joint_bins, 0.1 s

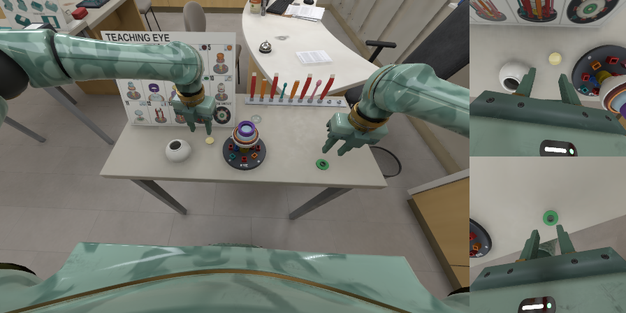R joints 82 63 -77 120 118 -111 103, 429 -283 88, 1 0 -100, -17 -99 0, 34. L joints 106 30 -107 98 121 -91 83, 500 128 81, -1 0 -100, -19 -98 0, 46. Torso joints 279. Base. Camera 159 2 478, 52 2 -86, 4 -100 0

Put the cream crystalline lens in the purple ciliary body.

123 127 127 126 121 132 124 79 124 123 128 123 125 130 127 106 128 128 128 128
